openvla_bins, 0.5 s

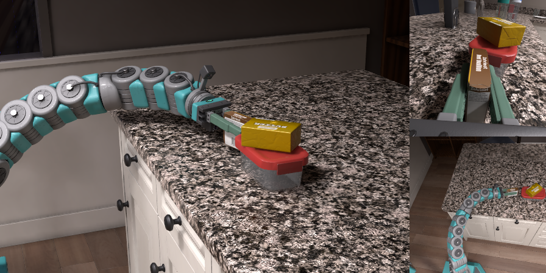R 85 -12 1382, 60 38 -71, -80 21 -56, 24. Camera 1409, -3 -94 -33

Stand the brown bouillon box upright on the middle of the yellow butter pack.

137 70 86 128 96 117 63
